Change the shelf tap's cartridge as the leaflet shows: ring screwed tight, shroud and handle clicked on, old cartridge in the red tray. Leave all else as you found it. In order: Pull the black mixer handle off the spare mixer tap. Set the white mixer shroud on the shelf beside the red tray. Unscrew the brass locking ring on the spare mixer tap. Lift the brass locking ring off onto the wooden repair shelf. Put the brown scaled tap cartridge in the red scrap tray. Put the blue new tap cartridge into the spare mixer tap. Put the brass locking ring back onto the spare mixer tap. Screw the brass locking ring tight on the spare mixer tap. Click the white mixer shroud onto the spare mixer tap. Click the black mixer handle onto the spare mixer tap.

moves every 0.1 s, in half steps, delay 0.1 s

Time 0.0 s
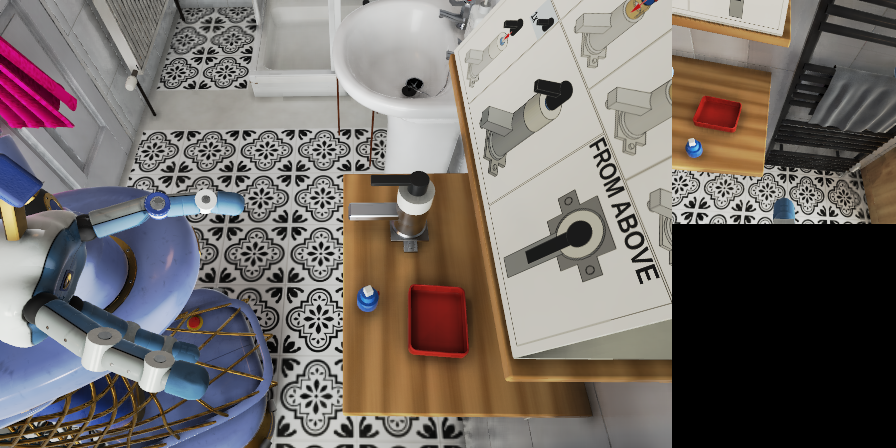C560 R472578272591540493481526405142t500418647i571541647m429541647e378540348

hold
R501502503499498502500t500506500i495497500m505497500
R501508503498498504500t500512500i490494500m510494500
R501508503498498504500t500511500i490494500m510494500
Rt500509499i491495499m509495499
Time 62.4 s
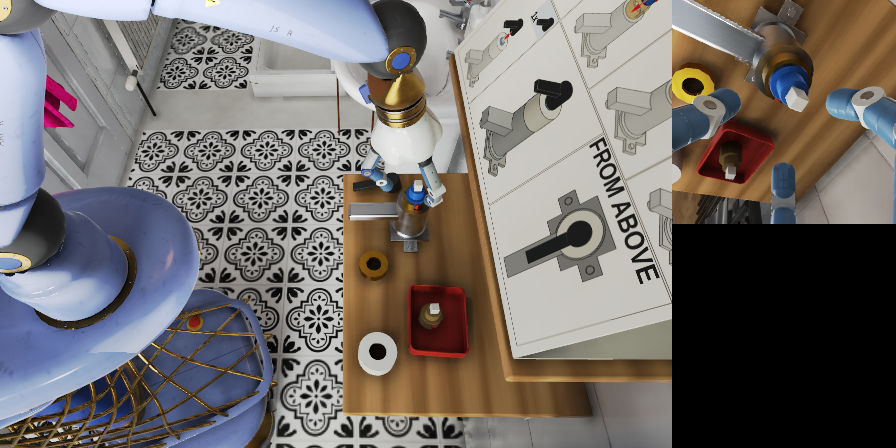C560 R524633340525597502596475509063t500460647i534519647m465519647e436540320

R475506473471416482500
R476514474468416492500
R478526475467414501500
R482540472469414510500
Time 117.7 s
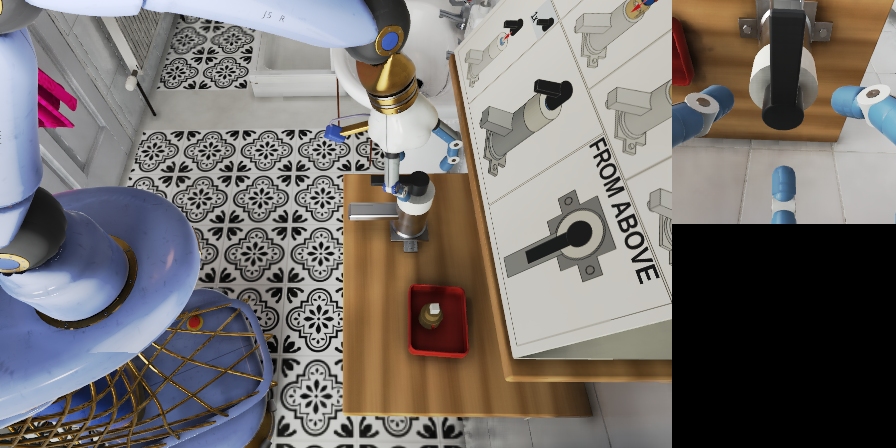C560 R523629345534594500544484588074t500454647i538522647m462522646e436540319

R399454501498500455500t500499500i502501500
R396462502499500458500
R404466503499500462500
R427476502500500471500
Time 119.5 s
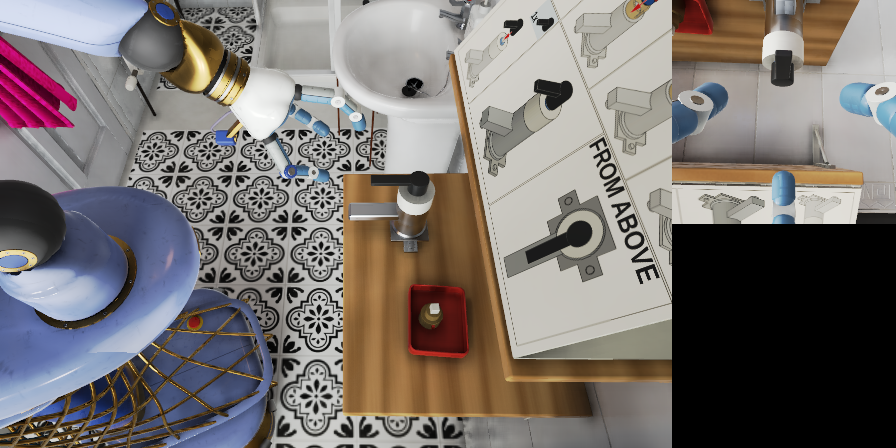C560 R494615345573568500532465588080t500452646i541524646m459524646e389529309

done
